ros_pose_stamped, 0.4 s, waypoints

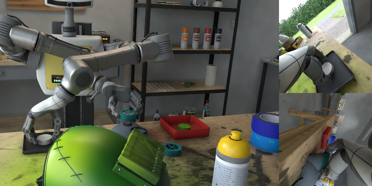R 553 245 64, 89 18 -42, -19 98 0, 54, tips 13 16 134, 25 85 136, 7 85 135, -11 79 131. L 643 -25 24, 0 0 -100, -12 99 0, 40, tips 14 -23 134, 25 -79 136, 7 -80 135, -11 -74 132. Camera 1531 143 433, -95 14 -28, 13 99 5
right_pose: {position: {x: 0.5531, y: 0.2448, z: 0.0642}, orientation: {x: -0.082, y: 0.840, z: 0.054, w: 0.534}}
right_gripper: {position: 0.0536}
right_thumb: {thumb_x: 0.0128, thumb_y: 0.0155, thumb_z: 0.1339}
right_index: {index_x: 0.0254, index_y: 0.0853, index_z: 0.1356}
right_middle: {middle_x: 0.0067, middle_y: 0.0853, middle_z: 0.1351}
right_ring: {ring_x: -0.0111, ring_y: 0.0788, ring_z: 0.1314}
left_pose: {position: {x: 0.6429, y: -0.0247, z: 0.0236}, orientation: {x: 0.059, y: -0.998, z: 0.000, w: 0.000}}
left_gripper: {position: 0.0403}
left_thumb: {thumb_x: 0.0140, thumb_y: -0.0230, thumb_z: 0.1339}
left_index: {index_x: 0.0250, index_y: -0.0790, index_z: 0.1355}
left_middle: {middle_x: 0.0068, middle_y: -0.0798, middle_z: 0.1353}
left_ring: {ring_x: -0.0110, ring_y: -0.0741, ring_z: 0.1317}

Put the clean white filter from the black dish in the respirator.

right_pose: {position: {x: 0.5530, y: 0.2445, z: 0.0642}, orientation: {x: -0.080, y: 0.840, z: 0.049, w: 0.535}}
right_gripper: {position: 0.0388}
right_thumb: {thumb_x: 0.0128, thumb_y: 0.0378, thumb_z: 0.1300}
right_index: {index_x: 0.0243, index_y: 0.0722, index_z: 0.1341}
right_middle: {middle_x: 0.0064, middle_y: 0.0763, middle_z: 0.1332}
right_ring: {ring_x: -0.0112, ring_y: 0.0793, ring_z: 0.1314}
left_pose: {position: {x: 0.6468, y: 0.0063, z: 0.0794}, orientation: {x: 0.143, y: -0.990, z: 0.000, w: 0.001}}
left_gripper: {position: 0.0253}
left_thumb: {thumb_x: 0.0152, thumb_y: -0.0423, thumb_z: 0.1292}
left_index: {index_x: 0.0240, index_y: -0.0652, index_z: 0.1324}
left_middle: {middle_x: 0.0068, middle_y: -0.0729, middle_z: 0.1332}
left_ring: {ring_x: -0.0110, ring_y: -0.0740, ring_z: 0.1317}
